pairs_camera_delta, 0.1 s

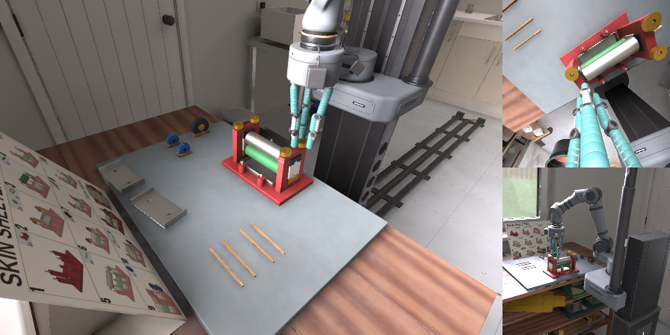R 116 -63 623, -3 80 60, -80 -38 47, 24. Base. Camera 467, 3 -80 -60

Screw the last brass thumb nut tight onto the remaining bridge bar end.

position x=+0 y=+0 z=+0 rotation rx=-0.3 ry=+21.8 rz=+16.2 grip=-11 | base forward=+0 left=+0 turn_left=+0.0
